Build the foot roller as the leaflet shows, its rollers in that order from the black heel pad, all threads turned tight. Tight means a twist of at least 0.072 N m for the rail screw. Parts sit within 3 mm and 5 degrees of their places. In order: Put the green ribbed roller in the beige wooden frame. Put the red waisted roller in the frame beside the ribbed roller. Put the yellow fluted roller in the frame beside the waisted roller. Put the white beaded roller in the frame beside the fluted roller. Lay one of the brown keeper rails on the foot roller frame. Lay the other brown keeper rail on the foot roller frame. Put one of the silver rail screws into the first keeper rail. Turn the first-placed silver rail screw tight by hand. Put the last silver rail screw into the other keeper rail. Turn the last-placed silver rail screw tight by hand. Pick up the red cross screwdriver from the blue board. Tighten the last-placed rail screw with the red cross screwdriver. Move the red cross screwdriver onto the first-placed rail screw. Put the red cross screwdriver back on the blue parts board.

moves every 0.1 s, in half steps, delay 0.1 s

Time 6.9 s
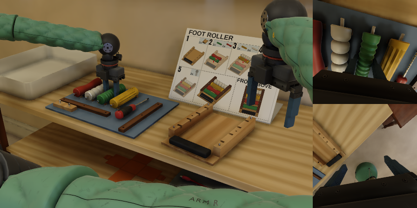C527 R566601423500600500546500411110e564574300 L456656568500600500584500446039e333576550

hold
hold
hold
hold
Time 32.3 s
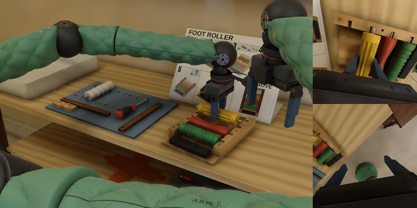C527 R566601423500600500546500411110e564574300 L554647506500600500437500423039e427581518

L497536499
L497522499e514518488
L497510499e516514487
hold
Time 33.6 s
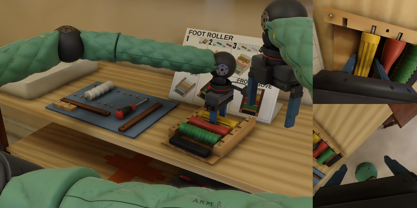C527 R566601423500600500546500411110e564574300 L554655506500600500437500423049e428585518

hold
hold
L497464499
L494432501500498500500
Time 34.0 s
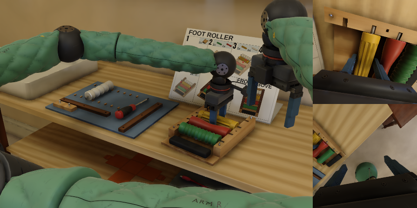C527 R566601423500600500546500411110e564574300 L554655506500600500437500423049e428585518

L477416512500490500500e494466501
L457424525500482500500e476464515
L434450542500474500500e456478533
L420484550498466501500e443494542
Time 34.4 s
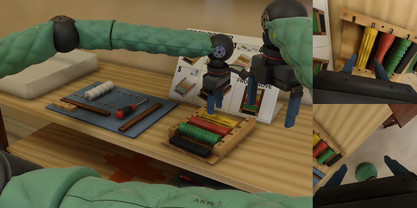C527 R566601423500600500546500411110e564573300 L550639509500600501442501418049e423576521

L416500554498464501500e435500544
L413500553500464500500e431502544
L414500551500464500500e435504539
L415500553500464500500e433502536
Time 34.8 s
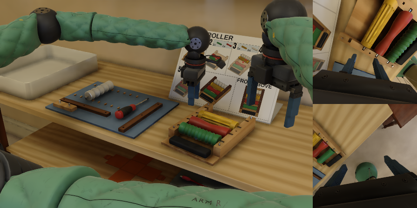C527 R566601423500600500546500411110e564574300 L532638520500600500466500406049e405573532

L415502553500464500500e434506533
L416502552498464501500e438506529
L415502553498464501500e435502526
L413500553500464500500e432504525
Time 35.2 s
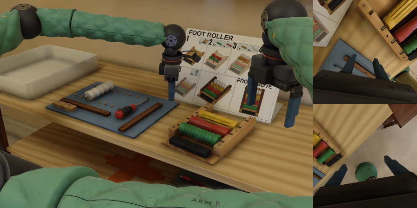C527 R566601423500600500546500411110e564574300 L514639532500600500493500400049e387571540

L413500553500464500500e433506522
L415500553500464500500e433508520
L415500553500464500500e434506517
L415502553498464501500e437504513
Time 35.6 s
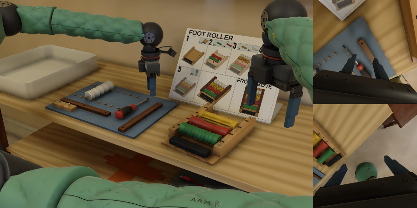C527 R566601423500600500546500411110e564574300 L495640544500600501521500402049e368571546

L415502553498464501500e436506512
L416502552500464500500e435508510
L413500553500464500500e434510508
L415500553500464500500e437506504
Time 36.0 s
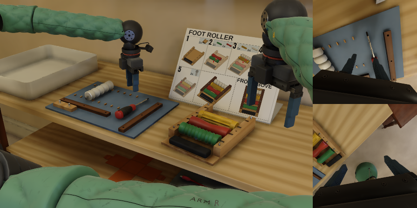C527 R566601423500600500546500411110e564574300 L477641556500600500547500412049e350570549

L415500553500464500500e440506503
L413500553500464500500e435508501
L416502552500464500500e441512500
L420502550501466502500e447512499
